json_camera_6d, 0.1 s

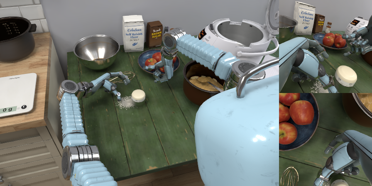R 58 -86 991, -85 22 48, 51 56 65, 51, tips 16 37 127, 16 140 127, 7 69 81, -9 63 71, -21 61 63. L -76 -14 943, 76 58 29, -27 69 -68, 93, tips 16 -35 127, 25 -144 128, 7 -144 127, -9 -63 72, -20 -61 63. Camera 735, 1 -70 -71
{"right": {"position": [0.058, -0.086, 0.991], "rotation": [0.124, -0.802, 0.584, 0.512, 0.556, 0.655], "gripper": 0.051, "thumb": [0.016, 0.037, 0.127], "index": [0.016, 0.140, 0.127], "middle": [0.007, 0.069, 0.081], "ring": [-0.009, 0.063, 0.071], "little": [-0.021, 0.061, 0.063]}, "left": {"position": [-0.076, -0.014, 0.943], "rotation": [0.588, -0.439, -0.679, -0.268, 0.687, -0.676], "gripper": 0.093, "thumb": [0.016, -0.035, 0.127], "index": [0.025, -0.144, 0.128], "middle": [0.007, -0.144, 0.127], "ring": [-0.009, -0.063, 0.072], "little": [-0.020, -0.061, 0.063]}}

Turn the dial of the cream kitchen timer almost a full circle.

{"done": true}
